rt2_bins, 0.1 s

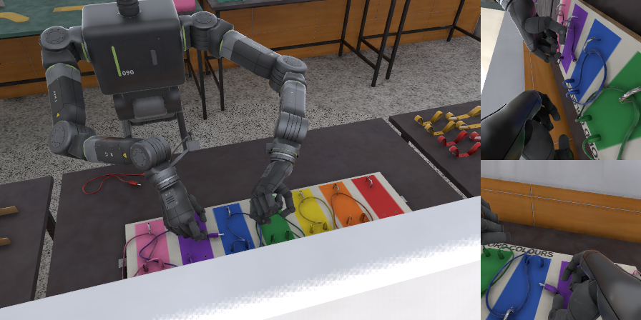R 678 93 48, 8 49 -87, 99 -15 0, 13, tips 17 27 107, 18 67 108, 6 43 74, -10 40 66, -21 39 60. L 736 254 86, 69 15 -70, -21 98 0, 14, tips 18 -27 107, 17 -67 108, 7 -43 74, -10 -40 66, -22 -39 60. Base. Camera 1253 37 748, -74 19 -65, 26 97 -1

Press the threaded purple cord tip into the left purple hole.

0 130 131 123 128 128 125 229 128 127 129 128 129 129 128 128 128 128 128 128 128 128 128 128 128 128 128 128 128 219 128 128 128 128 128 128 128 128 128 128 128 128 128 128 128 128 128 128
